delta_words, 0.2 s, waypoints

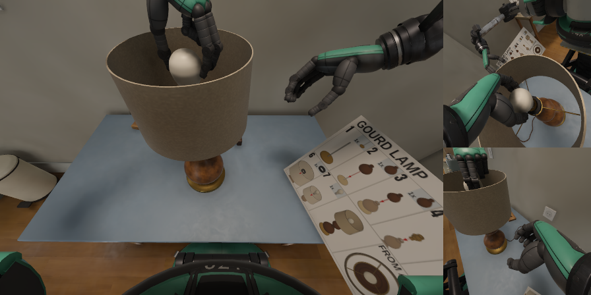R 177 202 276, -47 82 -34, -57 1 82, 47, tips 15 16 124, 21 78 125, 4 78 125, -13 78 122, -27 80 110. L -60 125 279, -4 100 -2, -97 -4 24, 49, tips 16 -12 124, 24 -77 125, 7 -75 125, -10 -43 56, -22 -42 51. Base. Head 0 45. Camera 550, 0 80 60, 100 0 0

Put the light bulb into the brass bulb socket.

R right 0 tipaway 0 open 1t500500500r500500500l500500499 L right 2 down 2 near 4 cw 29 close 14t501484498i499507499m500506498r500500500l501501500 B500500500
